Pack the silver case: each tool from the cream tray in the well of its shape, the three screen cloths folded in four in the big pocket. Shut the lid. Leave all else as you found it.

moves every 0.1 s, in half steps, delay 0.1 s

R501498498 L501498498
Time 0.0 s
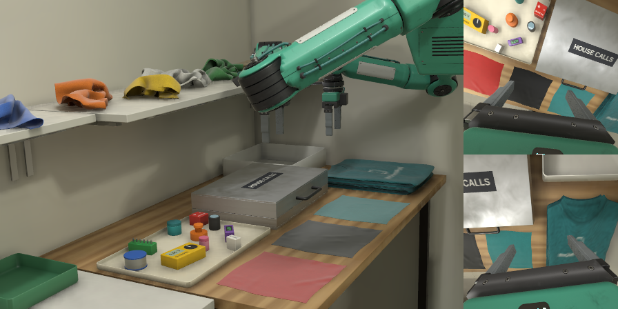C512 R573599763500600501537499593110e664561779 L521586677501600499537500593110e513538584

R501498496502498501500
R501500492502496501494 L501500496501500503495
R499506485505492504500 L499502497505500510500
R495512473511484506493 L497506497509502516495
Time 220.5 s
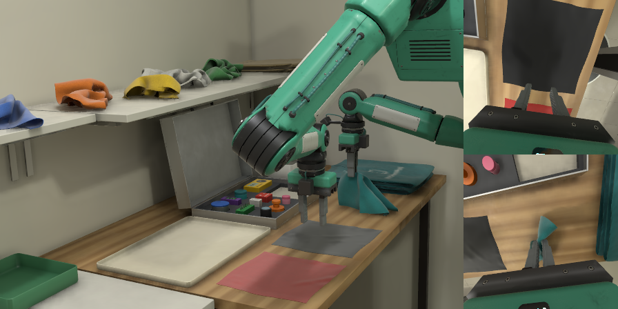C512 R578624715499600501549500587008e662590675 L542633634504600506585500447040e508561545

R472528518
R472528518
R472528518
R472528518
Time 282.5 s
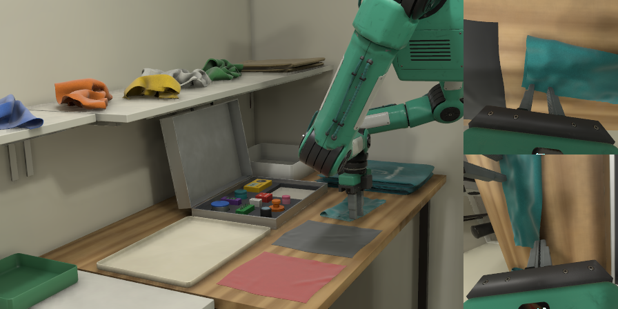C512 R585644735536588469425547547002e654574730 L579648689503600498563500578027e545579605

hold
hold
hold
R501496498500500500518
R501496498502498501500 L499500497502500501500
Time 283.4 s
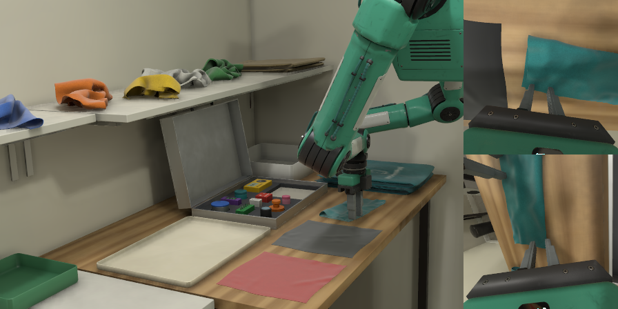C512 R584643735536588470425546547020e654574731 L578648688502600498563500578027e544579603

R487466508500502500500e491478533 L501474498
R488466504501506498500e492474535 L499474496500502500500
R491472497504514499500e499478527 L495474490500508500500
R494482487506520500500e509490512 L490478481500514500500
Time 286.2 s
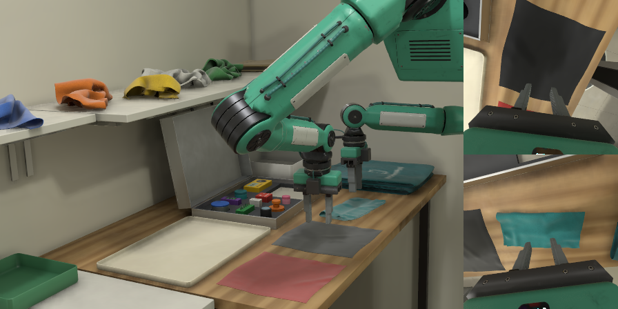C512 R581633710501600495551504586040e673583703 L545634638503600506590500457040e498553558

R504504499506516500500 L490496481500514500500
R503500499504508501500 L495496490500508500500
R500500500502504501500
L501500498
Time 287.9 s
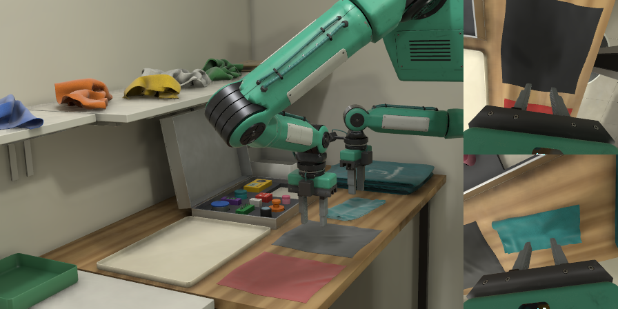C512 R581635710500600500563500578040e674584698 L542633634504600506584500446040e496549553

R496524501
R495534502
R495538502
R497534501
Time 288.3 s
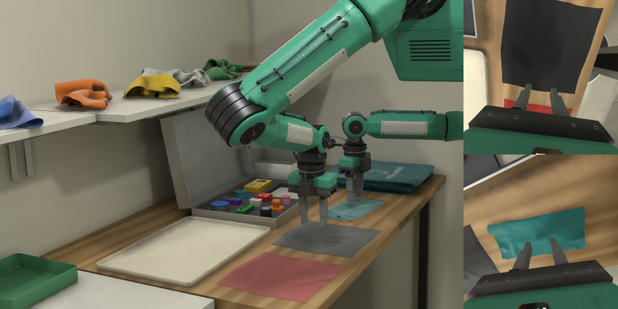C512 R580642711500600500563500578040e673584698 L542633634504600506584500446040e496549553

R498526499
R501516498
R503508499
hold
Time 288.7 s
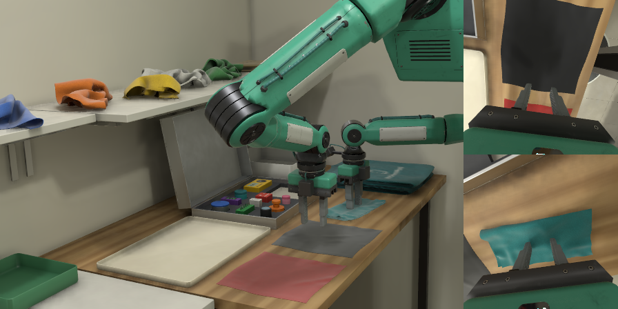C512 R580646711500600500563500578040e672585697 L542633634504600506584500446040e496549553

R501500498
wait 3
R503500499
R503502499
R503504499
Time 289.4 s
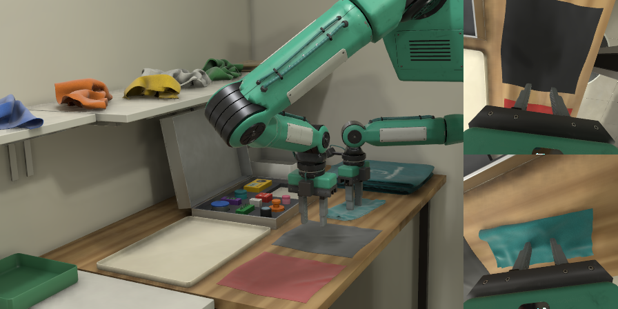C512 R580647711500600500563500578040e672585697 L542633634504600506584500446040e496549553

R501504498
R501506498
R500506500
R503506499500500500495
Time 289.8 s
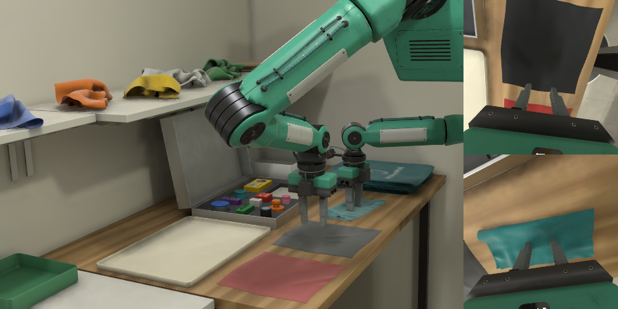C512 R580647711500600500563500578040e672585697 L542633633504600506584500446040e496549553

hold
hold
R503504499
R503504499498500499495
hold
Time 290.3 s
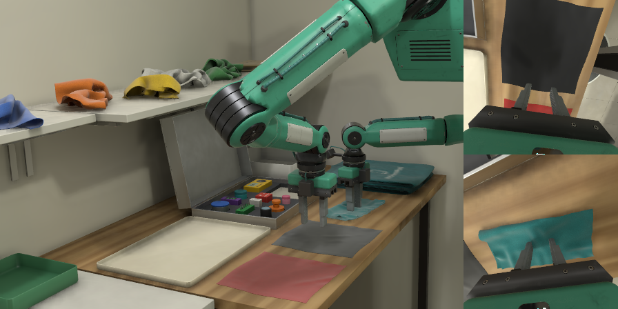C512 R580647711500600501563500578035e672585697 L542633633504600506584500446040e496549553

R503506499
hold
R503504499500500500495
hold
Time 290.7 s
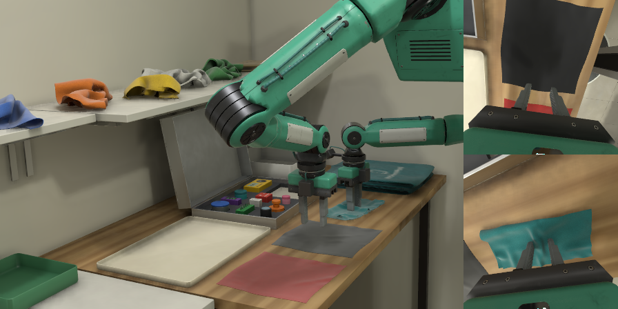C512 R580647711500600500563500578025e672585697 L542633633504600506584500446040e496549553

hold
hold
R503506499500500500495
hold
R503504499
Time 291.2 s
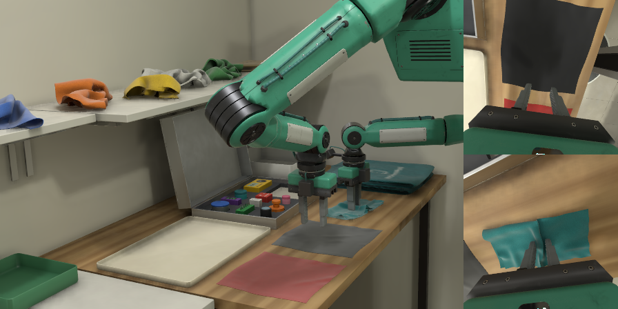C512 R580647711500600500563500578020e672585697 L542633633504600506584500446040e496549553

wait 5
R503506499
hold
R503504499
hold
hold
hold
hold
R503506499
hold
R503504499
hold
hold
hold
R503506499
hold
R503504499
hold
hold
hold
hold
R503506499
hold
R503504499
hold
hold
hold
R503506499
hold
R503504499
hold
hold
hold
R503506499
hold
R503504499
hold
hold
hold
R503506499
hold
R503504499
hold
R503504499500500500493
hold
R503506499
hold
R503504499500500500493
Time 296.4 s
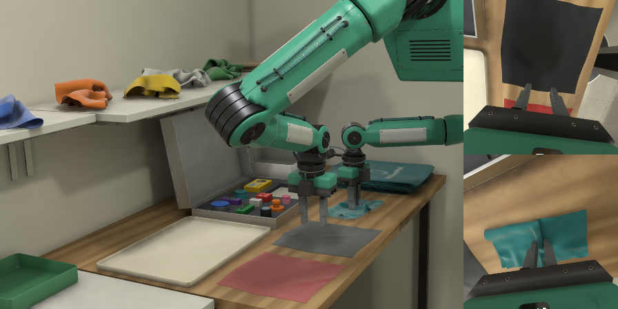C512 R580647711500600500563500578014e672585697 L542633633504600506584500446040e496549553

R503504499500500500493
R504504501500500500495
R504506499
hold
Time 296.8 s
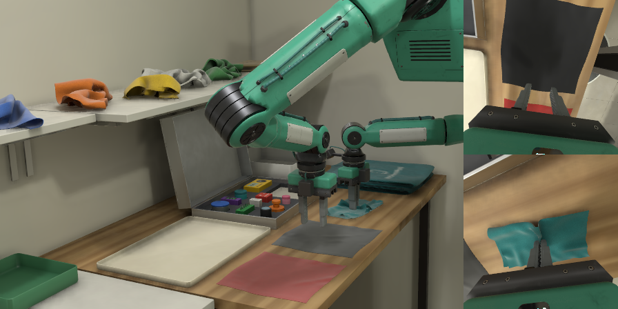C512 R579647711500600500563500578002e672585697 L542633633504600506584500446040e496549553

hold
R503504499
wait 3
R503500499
R503500499498502499500
R502494501
R503486499
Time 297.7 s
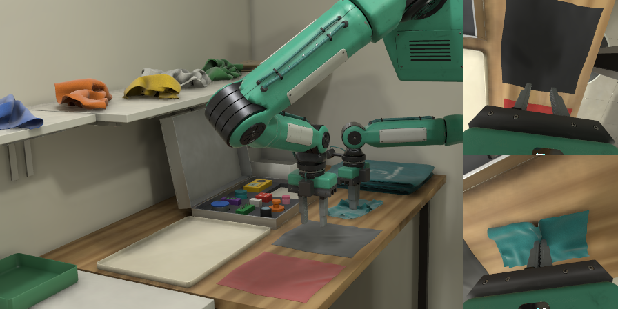C512 R580647711500600500563500578002e672585697 L542633634504600506584500446040e496549553

R503478499
R503476499
R502478501
R502480501
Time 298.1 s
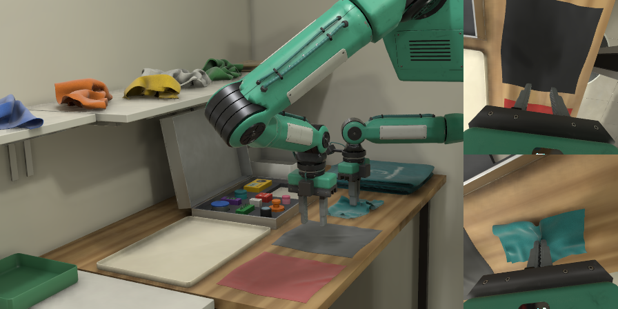C512 R580644711500600500563500577002e672585697 L542633634504600506584500446040e496549553

R500486500
R500492500
hold
hold
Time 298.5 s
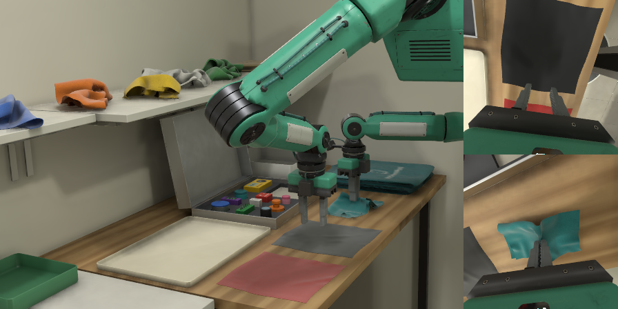C512 R580641711500600500563500577002e672585698 L542633634504600506584500446040e496549553

hold
R503496499
R503494499
R501488498
R501480498
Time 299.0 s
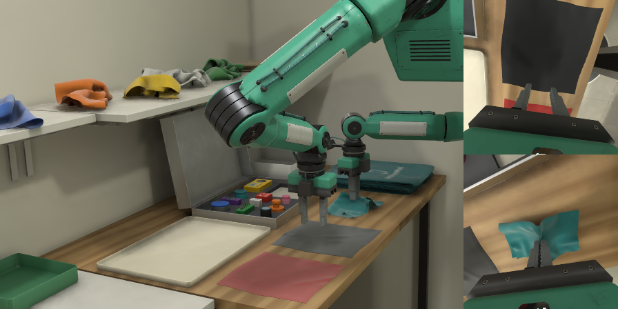C512 R580640711500600500563500577002e672584698 L542633634504600506584500446040e496549553

R501476498
R502480501
R502486501500498500500
R501492498
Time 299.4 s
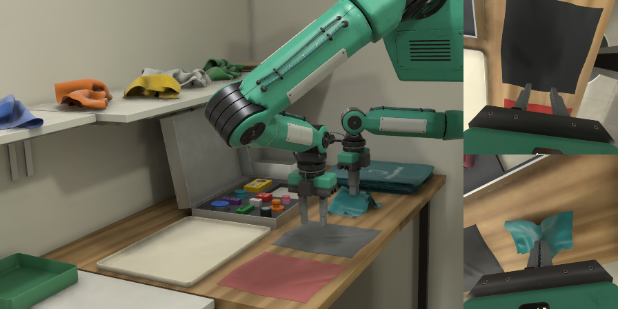C512 R580636711500600500563500577002e672584699 L542633634504600506584500446040e496549553

R501496498
hold
hold
R503496499
R503492499
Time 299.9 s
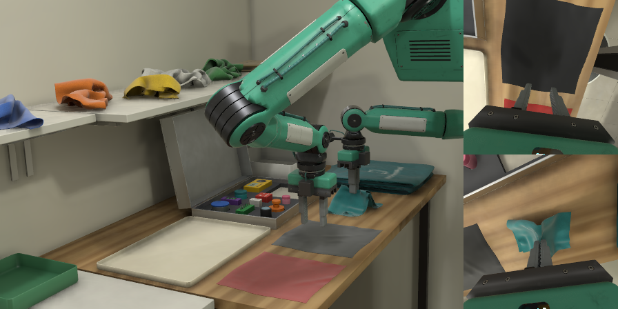C512 R580635711500600500563500578002e672584699 L542633634504600506584500446040e496549553

R501482498
R501472498
R503464499
R502460501
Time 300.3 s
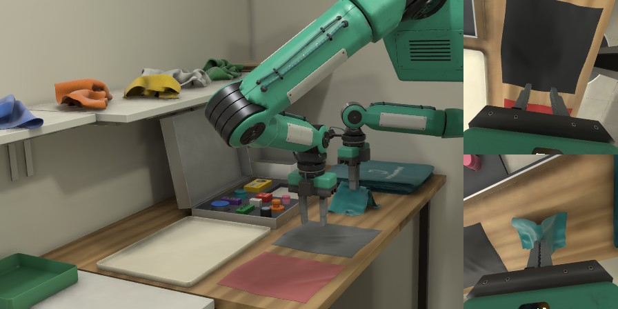C512 R580632711500600500563500578002e672584699 L542633634504600506584500446040e496549553

R500458500
R500460500
R501464498
R501468498
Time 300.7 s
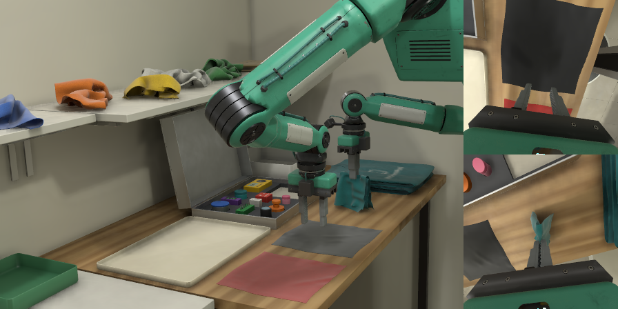C512 R580623711500600500563500578002e671584701 L542633634504600506584500446040e496549553

R503478499
R503488499
hold
hold
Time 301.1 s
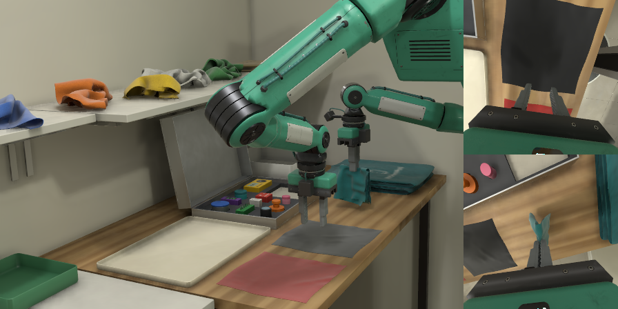C512 R580618711500600500563500578002e671584701 L542633634504600506584500446040e496549553

hold
hold
hold
hold
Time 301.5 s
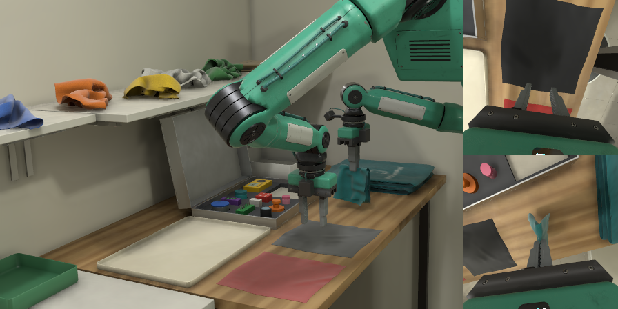C512 R580618711500600500563500578002e670584701 L542633634504600506584500446040e496549553

hold
hold
hold
hold
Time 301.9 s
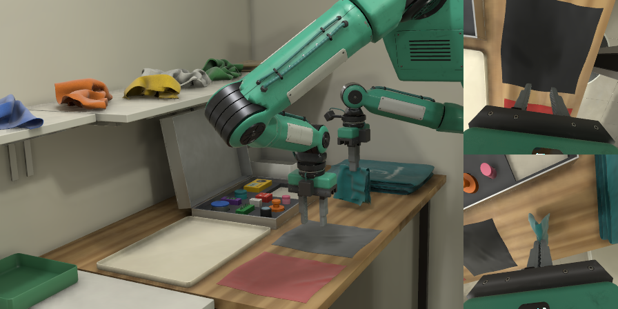C512 R580618711500600500563500578002e670584701 L542633634504600506584500446040e496549553

hold
hold
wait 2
R499498502502502501500
R497496503501506503500
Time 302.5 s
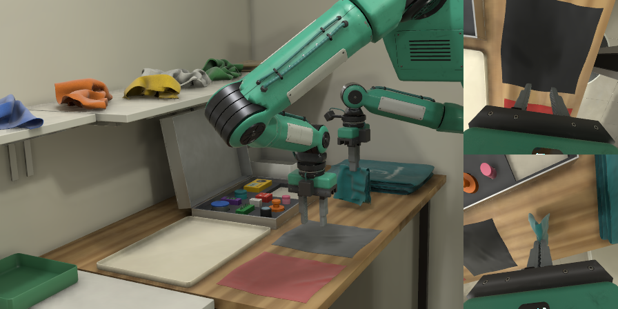C512 R580618711500600500563500577002e670584701 L542633634504600506584500446040e496549553

R493494508499512504500
R489494513498518506500
R484492520499522508500
R484492522499526510500
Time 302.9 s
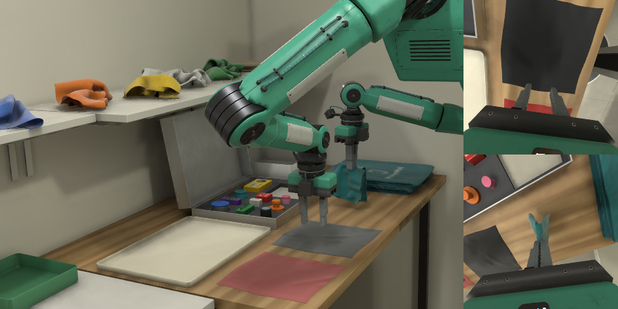C512 R578618713497600499571503571002e669585700 L542633634504600506584500446040e496549553

R482490521499528510500
R482490521499528508500
R482490521499526508500
R483492524499526510500
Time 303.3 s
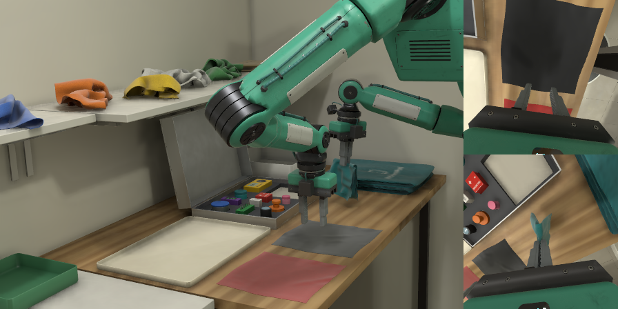C512 R573616719489599499584509553002e666587695 L542633634504600506584500446040e496549553

R483490524500528511500
R482490521500528511500
R482490521499528510500
R481492523499526508500
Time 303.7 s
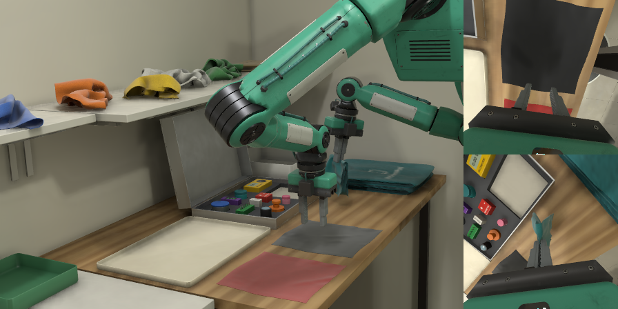C512 R569614723482598501591516537002e663588692 L542633634504600506584500446040e496549553

R481492523499526508500
R483490524499528510500
R481492523499528510500
R479494524499528508500
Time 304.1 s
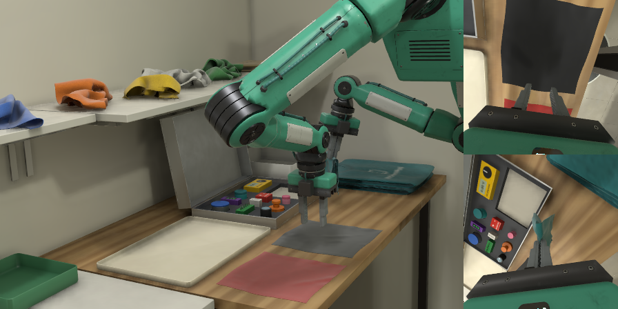C512 R565612729476597504596523515002e657590687 L542633634504600506584500446040e496549553

R475498523497528508500
R473500522497528508500
R472500524499528508500
R472500524499528508500
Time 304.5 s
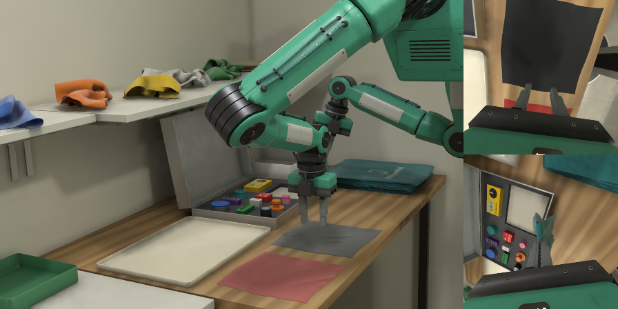C512 R559612735472596508596529495002e649592684 L542633634504600506584500446040e496549553

R474500525497528508500
R474500525498528506500
R472500524500528506500
R472500524499528508500
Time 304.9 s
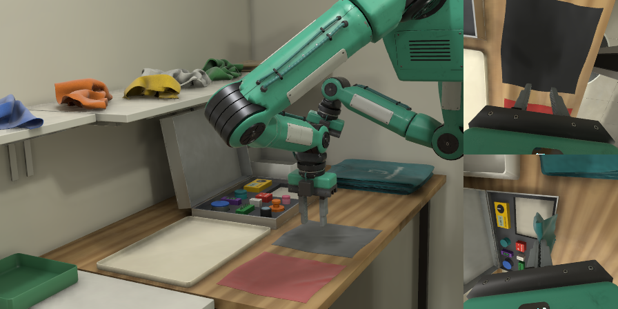C512 R553613739469594512592533477002e643592682 L542633634504600506584500446040e496549553

R475500523499526508500
R474500525497526508500
R470504523500520506500
R469508521502514507500
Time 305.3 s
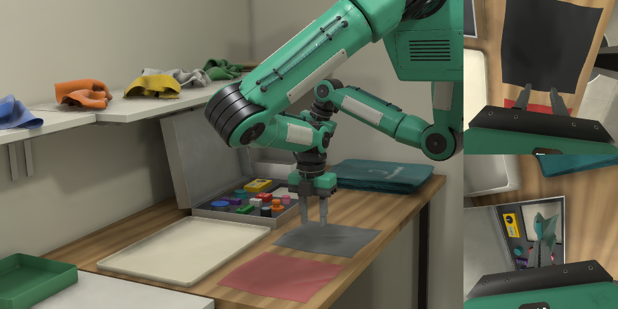C512 R546614745467593517583537459002e633592680 L542633633504600506584500446040e496549553

R467512520502508507500
R465512520502502507500
R465514520504500506500e481496519
R467514520504500506500
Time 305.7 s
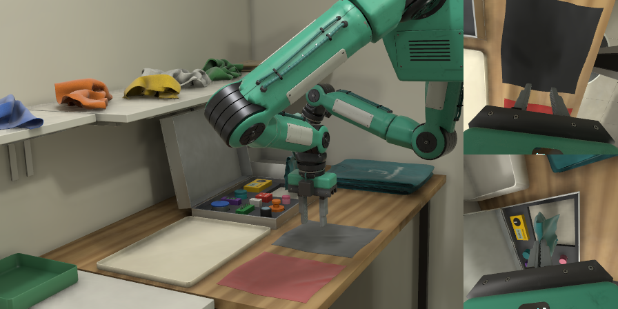C512 R539616749464591519580541457002e629592681 L542633633504600506584500446040e496549553

R470512519504500506500
R474510514502500505500
R482506509
R490502503501500503500
